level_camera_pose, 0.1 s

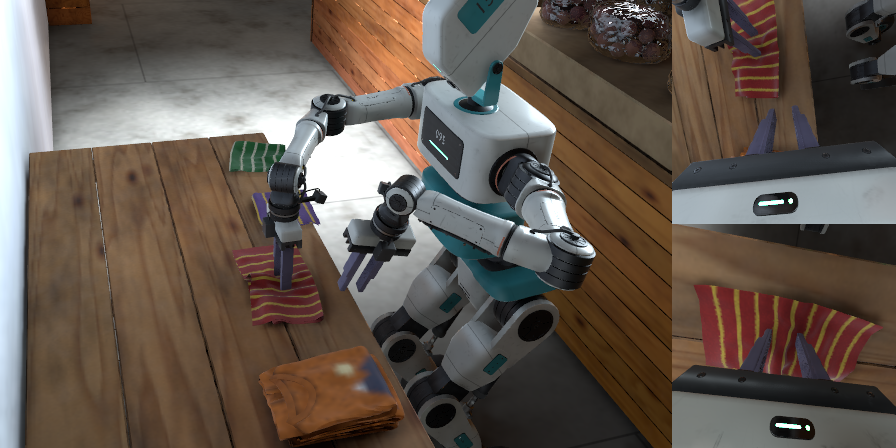R -63 1051 1432, 0 100 0, 31 0 -95, 45. L 86 943 1273, -31 93 18, 92 25 31, 30. Base. Camera 1864, 3 53 85, 100 -6 0
R484763608500600500531500405045 L521736568469593518592525531030 B500500500

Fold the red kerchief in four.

R485763609500600500531500405057
